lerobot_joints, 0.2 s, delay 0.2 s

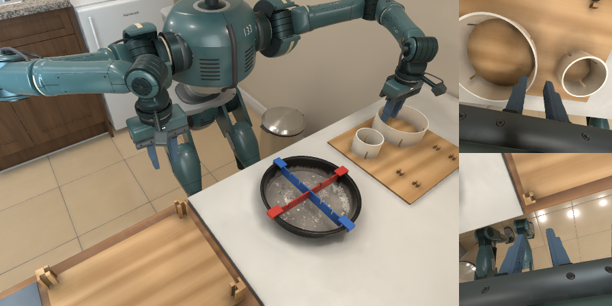R joints 136 70 -117 125 -68 95 -128, 339 -289 167, 0 1 -100, 0 -100 -1, 34. L joints 120 69 -118 103 -80 89 -150, 431 377 98, -1 1 -100, -1 -100 -1, 26. Torso joints 261. Base. Camera 827 -411 663, -61 36 -70, 50 86 1
{"right_j1.pos": 136.2, "right_j2.pos": 70.1, "right_j3.pos": -116.9, "right_j4.pos": 125.0, "right_j5.pos": -68.2, "right_j6.pos": 95.3, "right_j7.pos": -127.6, "right_grip.pos": 31, "left_j1.pos": 120.3, "left_j2.pos": 69.0, "left_j3.pos": -118.3, "left_j4.pos": 102.5, "left_j5.pos": -79.7, "left_j6.pos": 88.6, "left_j7.pos": -150.1, "left_grip.pos": 24, "t1.pos": 261.4, "forward.pos": 0.0, "left.pos": 0.0, "turn_left.pos": 0.0}

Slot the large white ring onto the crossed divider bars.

{"right_j1.pos": 136.2, "right_j2.pos": 70.1, "right_j3.pos": -116.9, "right_j4.pos": 125.0, "right_j5.pos": -68.2, "right_j6.pos": 95.2, "right_j7.pos": -127.6, "right_grip.pos": 31, "left_j1.pos": 118.0, "left_j2.pos": 69.0, "left_j3.pos": -118.9, "left_j4.pos": 102.6, "left_j5.pos": -81.1, "left_j6.pos": 86.2, "left_j7.pos": -150.0, "left_grip.pos": 24, "t1.pos": 261.4, "forward.pos": -0.1, "left.pos": -0.1, "turn_left.pos": 0.0}
